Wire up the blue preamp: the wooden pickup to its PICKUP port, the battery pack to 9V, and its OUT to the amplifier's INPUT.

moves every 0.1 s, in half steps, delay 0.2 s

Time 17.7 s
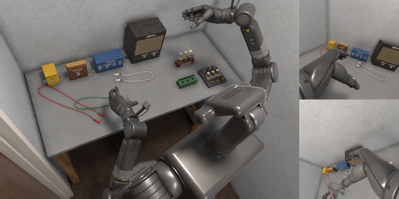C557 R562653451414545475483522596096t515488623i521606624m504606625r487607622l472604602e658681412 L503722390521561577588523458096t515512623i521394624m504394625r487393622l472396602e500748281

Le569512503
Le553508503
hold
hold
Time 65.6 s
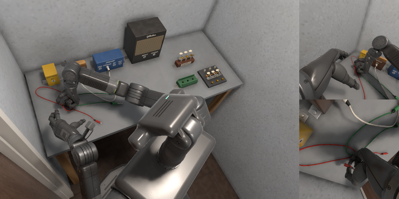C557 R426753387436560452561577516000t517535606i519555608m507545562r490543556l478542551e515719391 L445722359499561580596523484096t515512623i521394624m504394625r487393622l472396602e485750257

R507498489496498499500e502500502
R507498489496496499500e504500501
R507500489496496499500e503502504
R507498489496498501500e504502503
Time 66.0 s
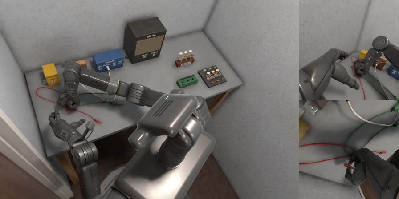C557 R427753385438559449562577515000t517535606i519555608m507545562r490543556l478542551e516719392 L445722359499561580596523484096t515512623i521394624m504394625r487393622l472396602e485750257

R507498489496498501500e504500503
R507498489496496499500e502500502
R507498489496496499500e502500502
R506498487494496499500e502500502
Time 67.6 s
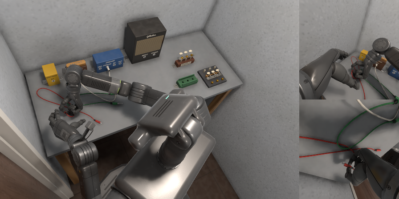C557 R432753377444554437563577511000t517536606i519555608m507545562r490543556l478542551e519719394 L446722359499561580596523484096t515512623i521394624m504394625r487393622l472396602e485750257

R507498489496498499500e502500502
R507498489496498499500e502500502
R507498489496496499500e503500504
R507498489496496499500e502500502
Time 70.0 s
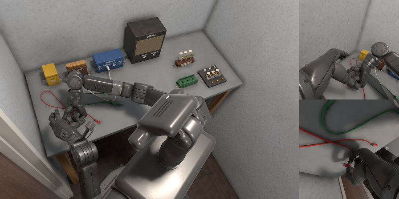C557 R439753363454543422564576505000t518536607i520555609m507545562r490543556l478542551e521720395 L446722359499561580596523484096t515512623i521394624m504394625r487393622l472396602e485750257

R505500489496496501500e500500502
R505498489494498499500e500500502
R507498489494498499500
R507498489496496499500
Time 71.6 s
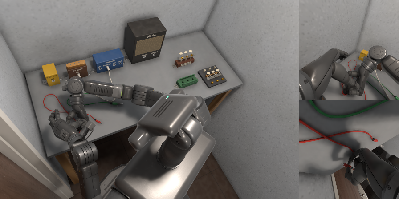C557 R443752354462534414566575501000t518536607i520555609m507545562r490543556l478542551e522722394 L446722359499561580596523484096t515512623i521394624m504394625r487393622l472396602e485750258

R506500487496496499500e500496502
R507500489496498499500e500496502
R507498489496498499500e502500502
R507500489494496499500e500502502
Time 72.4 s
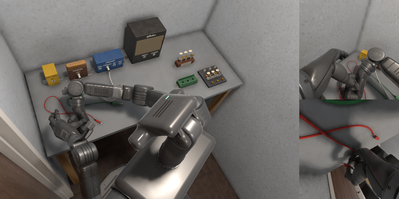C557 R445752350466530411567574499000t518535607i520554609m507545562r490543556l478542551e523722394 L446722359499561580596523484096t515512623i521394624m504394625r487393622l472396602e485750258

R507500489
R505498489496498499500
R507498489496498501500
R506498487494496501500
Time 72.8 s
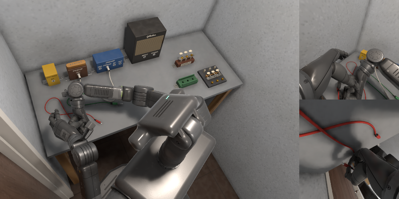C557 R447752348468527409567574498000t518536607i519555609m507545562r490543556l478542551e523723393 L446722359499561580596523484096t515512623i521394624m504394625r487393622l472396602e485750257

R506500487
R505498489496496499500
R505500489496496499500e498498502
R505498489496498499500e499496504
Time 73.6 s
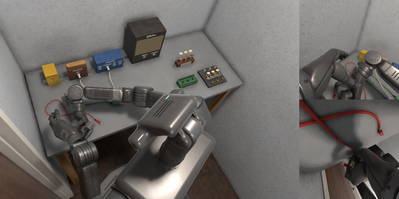C557 R449752344472522407568573497000t518535607i519554609m507545562r490543556l478542551e523723393 L446722359499561580596523484096t515512623i521394624m504394625r487393622l472396602e485750257

R506500487494496501500e500500500
R507500489e500498502
R505500491496498499500e500498502
R506500487496498499500e500502500
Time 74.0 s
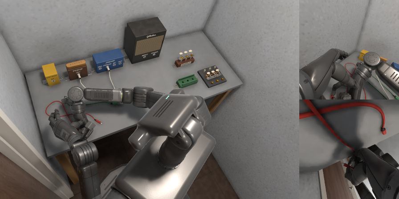C557 R450752341474519405568573496000t518535607i519554609m507545562r490543556l478542551e523724392 L446722359499561580596523484096t515512623i521394624m504394625r487393622l472396602e485750257

R506500487496498499500e500502500
R506498487494496499500t501510495i502490494e500500500
R507500489t501512493i502488492
R506500487496498501500i503488492
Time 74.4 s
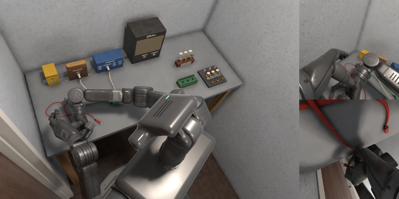C557 R451752339476517404569572495000t518535607i519554609m507545562r490543556l478542551e523724393 L446722359499561580596523484096t515512623i521394624m504394625r487393622l472396602e485750257

R506500487496498501500
R506502485494496499500t501514492i502487491
R504500487494496499500t501511494i502489493e498498500
R504500487494498501500t501510495i502490494e500498502
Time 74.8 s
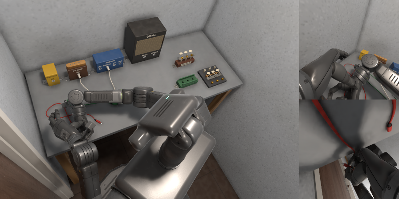C557 R452752337478514403570572495000t518536607i519554609m507545562r490543556l478542551e523724392 L446722359499561580596523484096t515512623i521394624m504394625r487393622l472396602e485750257

R505500491496498501500t501511494i502488492e500498502
R505502491496498501500t501513493i500487491e500502498
R505502489494496499500t502515491i501485489e500502498
R504500487t502513493i502487491e500502498
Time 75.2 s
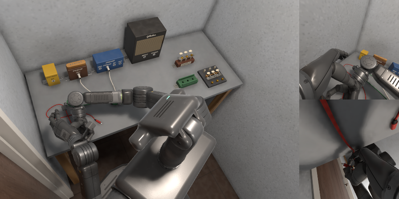C557 R454752335480511403570571494000t517536606i520554610m507545562r490543556l478542551e523724392 L446722359499560580596523484096t515512623i521394624m504394625r487393622l472396602e485750257

R507498489494496501500t501509496i501491494e500500498
R507498489e500500498
R507500489496498499500e500500498
R506500487496498499500e498500498
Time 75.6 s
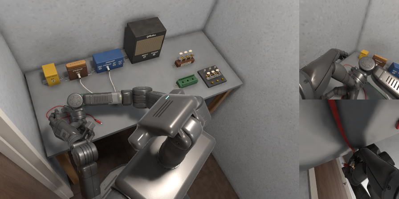C557 R455752333483508402570571493000t517536607i519554610m507545562r490543556l478542551e522724392 L446722359499560580596523484096t515512623i521394624m504394625r487393622l472396602e485750257

R507498489494496499500e498500498
R505498489e498500498
R505500489496496499500e498502498
R507500489496496499500e498500498
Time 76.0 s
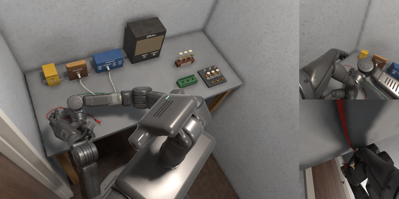C557 R456752330485505401571570492000t517535607i519554609m507545562r490543556l478542551e522724392 L446722359499561580596523484096t515512623i521394624m504394625r487393622l472396602e485750257

R507500489e500500498
R505496489496498501500e500500498
R507498489494498501500e500502498
R507500489494496499500e498502498
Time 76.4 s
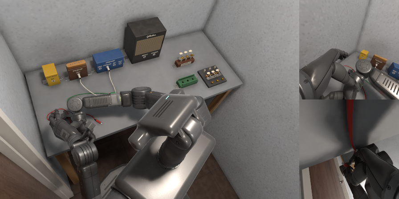C557 R457752328487502401572569492000t517535607i519554609m507545562r490543556l478542551e522724391 L446722359499560580596523484096t515512623i521394624m504394625r487393622l472396602e485750257

R507500489e498500498
R507498489496496499500e497500496
R507498489e497500496
R507500489496498499500e497502496
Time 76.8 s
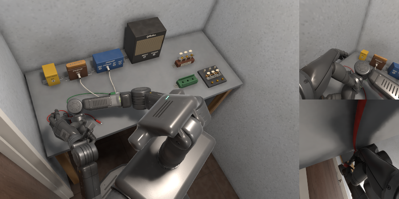C557 R458752326489499401572569491000t517535607i519554609m507545562r490543556l478542551e521724391 L446722359499561580596523484096t515512623i521394624m504394625r487393622l472396602e485750257

R504500487496498499500
R504500487496496501500
R507498489496496501500
R507498491496498499500
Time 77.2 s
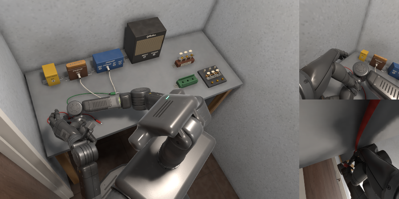C557 R459752324490496401573568490000t517535607i519554609m507545562r490543556l478542551e521725390 L446722359499561580596523484096t515512623i521394624m504394625r487393622l472396602e485750257

R503498496496498499500
R500500500
R495500507
R493502509
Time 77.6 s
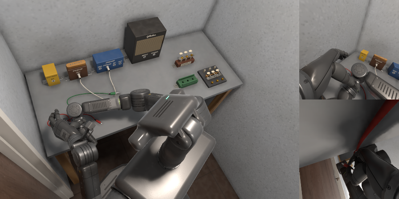C557 R460752322493493400573567490000t517535607i519554609m507545562r490543556l478542551e521725389 L446722359499561580596523484096t515512623i521394624m504394625r487393622l472396602e485750257

R493498507
R496496503
R502494502
R506496503
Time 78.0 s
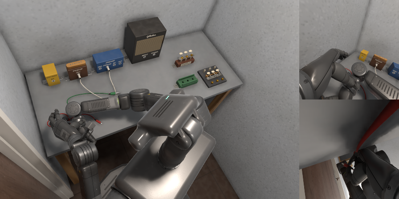C557 R459752324492493400573567490000t517535607i519554609m507545562r490543556l478542551e520725389 L446722359499561580596523484096t515512623i521394624m504394625r487393622l472396602e485750257

R505500505
R503504504
R498502502
hold
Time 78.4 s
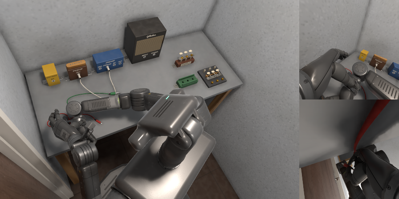C557 R460752324492493400573567490000t517535607i519554609m507545562r490543556l478542551e520725389 L446722359499561580596523484096t515512623i521394624m504394625r487393622l472396602e485750257

R496496501
hold
hold
hold
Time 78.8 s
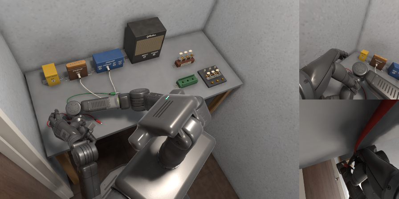C557 R459752324492493400573567490000t517535607i519554609m507545562r490543556l478542551e520725389 L446722359499561580596523484096t515512623i521394624m504394625r487393622l472396602e485750257

R500498502t501512494i502489493
R501500506500500498500t502514492i503487491
R499500510499500496500
R498500512499500494500
R496500515501500494500t502515491i503485490e489488506
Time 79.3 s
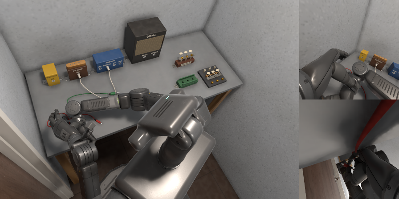C557 R459752325493493400574567490000t517536607i520554610m507545562r490543556l478542551e520724389 L446722359499561580596523484096t515512623i521394624m504394625r487393622l472396602e485750257

R494500517501500494500t503518490i504483488e487484508
R492502519499498494500t503520487i504481485e485482508
R494502515497498494500t503522485i505479483e486488502
R496502513499500494500t504524483i506477481
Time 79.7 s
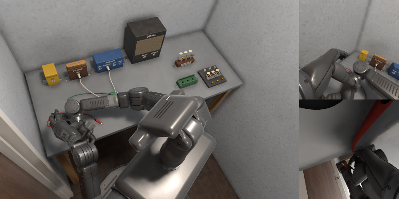C557 R458752327492494400576564490000t517536607i519554609m507545562r490543556l478542551e518722390 L446722358499560580596523484096t515512623i521394624m504394625r487393622l472396602e485750257

R496502513t504525482i506475479
Ri506475478
hold
hold
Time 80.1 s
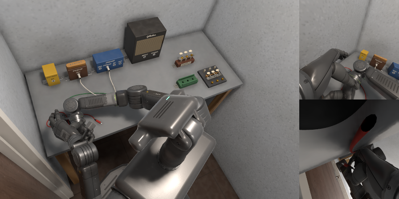C557 R457752328492494401579560490000t517537606i518555610m507545562r490543556l478542551e516721390 L446722358499560580596523484096t515512623i521394624m504394625r487393622l472396602e485750257

R500504502
hold
Rt504523484i506475479
R499498506t504521486i506477481
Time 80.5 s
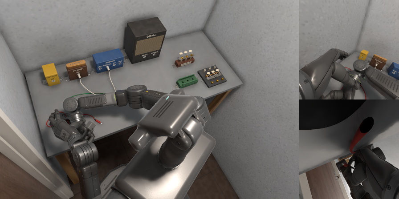C557 R457752329492495400579560490000t517538606i519555610m507545562r490543556l478542551e516721390 L446722359499560580596523484096t515512623i521394624m504394625r487393622l472396602e485750258

R496492513502498500500t503520487i505478482
R490484528508500499500t503519488i505479483
R483478537514500498500t502516491i504482487e485462520
R477480554524502497500t502512494i503486490m500501499r500501499l500500499e476444529
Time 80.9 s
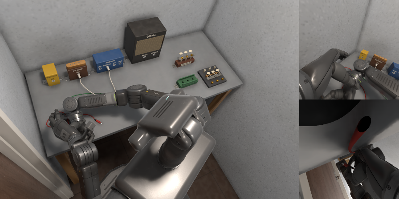C557 R457751330492496400579560491000t517538606i518555610m507545562r490543556l478542551e516720391 L446722359499561580596523484096t515512623i521394624m504394625r487393622l472396602e485750258

R468480565534502496500t501508496i502489492
R465484573542506498500i502489493r500500499
R465486573545508502500m500499501
R465488571545512506500
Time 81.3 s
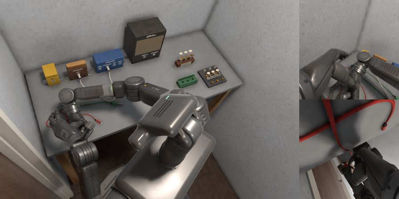C557 R452748340491511401581559500000t517537606i520555610m507546562r490544555l478542550e512710395 L446722359499561580596523484096t515512623i521394624m504394625r487393622l472396602e485750257

R468490565544516510500
R469490559540520515500t504510495r500500501l501500501
R473492556539522519500
R473492552535524520500
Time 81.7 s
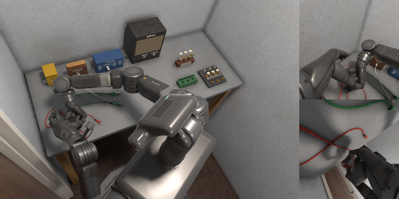C557 R444747354483540410579560512000t515537607i526553610m507545563r490543555l478542550e510701400 L445722359499561580596523484096t515512623i521394624m504394625r487393622l472396602e485750257

R474492550533526522500
R472494550533526522500t505511494
R473496552533528520500
R469498555535528520500
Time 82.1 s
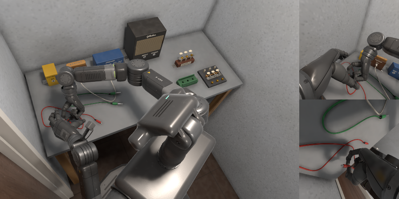C557 R438747366463557427573567515000t516536607i526553610m507545563r490543556l478542551e514696407 L446722359499561580596523484096t515512623i521394624m504394625r487393622l472396602e485750257

R469500559535528518500
R469502557532524516500
R471504552528520512500e498502498
R470506550526518511500e495544480
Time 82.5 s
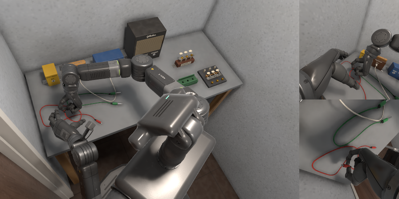C557 R431747378443565451566572518000t516536608i526553610m507545563r490543556l478542551e517692410 L446722359499561580596523484096t515512623i521394624m504394625r487393622l472396602e485750257

R467508559527520508500t505512493i495490493e492564467
R467514569531522508500t506514492i496488492e487554465
R465514569529518508500t506515490i497487490e480520474
R465514569525514507500t505517489
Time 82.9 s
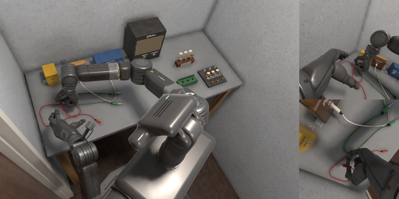C557 R424749391432568472564573523000t517536608i525553610m507545563r490543556l478542551e517699408 L446722359499561580596523484096t515512623i521394624m504394625r487393622l472396602e485750257

R468512565519512506500t504519488
R471512556515508504500t503520487i503485490
R478510543508504503500i503484490
R484506532504502501500
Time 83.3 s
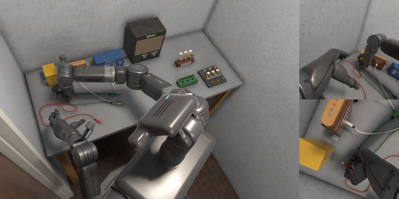C557 R417752405427568491563572529000t520536607i519554609m507545563r490543556l478542551e513700403 L445722359499561580596523484096t515512623i521394624m504394625r487393622l472396602e485750257

R492502519502502502500t502519487i503485490
R495500509t501515491i502489494r500500499
Rt500511493i501492496
Rt501511493
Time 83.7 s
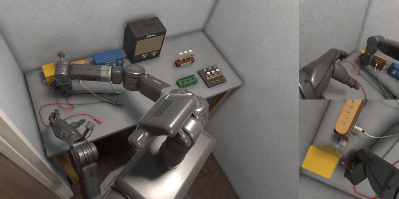C557 R413754413426567495563571531000t520536607i519554609m507545563r490543556l478542551e509699401 L445722359499561580596523484096t515512623i521394624m504394625r487393622l472396602e485750257

hold
hold
hold
hold
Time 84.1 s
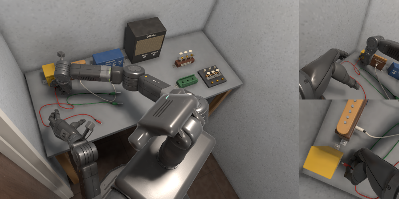C557 R413754413426567496563572531000t519536608i518554610m507545563r490543555l478542551e509699400 L445722359499561580596523484096t515512623i521394624m504394625r487393622l472396602e485750257

hold
hold
hold
hold
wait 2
